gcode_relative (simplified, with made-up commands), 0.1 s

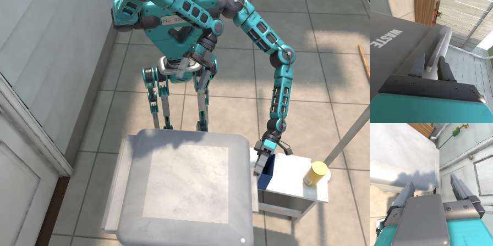R 379 -11 1123, 67 -52 -52, -3 -73 68, 94. L 652 205 847, 76 -59 -27, 28 -7 96, 35. Camera 1102 -142 1919, -56 8 -82, 17 99 -2

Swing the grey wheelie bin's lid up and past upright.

T1 G91 G1 X0.1 Y-0.5 Z0.0
T2 G91 G1 X3.6 Y-2.5 Z1.1 A0.1 B0.0 C-0.1 S34.6
